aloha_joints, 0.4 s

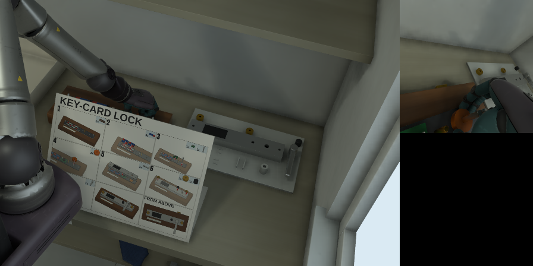R joints -42 55 -40 114 -1 -3 60, 534 -2 867, 1 -1 -100, 81 -59 2, 29, tips 16 24 124, 23 69 125, 6 68 125, -10 43 56, -22 42 51. Torso joints 738. Base. Camera -358 -563 1938, 63 26 -73, 46 -88 9
[-0.731, 0.961, -0.700, 1.986, -0.019, -0.060, 1.043, 0.30, 0.016, 0.024, 0.124, 0.023, 0.069, 0.125, 0.006, 0.068, 0.125, -0.010, 0.043, 0.056, -0.022, 0.042, 0.051, 0.738, 0.000, 0.000, 0.000]

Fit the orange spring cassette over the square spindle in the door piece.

[-0.729, 0.969, -0.698, 1.983, -0.016, -0.064, 1.044, 0.15, 0.016, 0.033, 0.122, 0.023, 0.064, 0.124, 0.006, 0.064, 0.124, -0.011, 0.043, 0.056, -0.021, 0.041, 0.052, 0.738, 0.000, 0.000, 0.000]
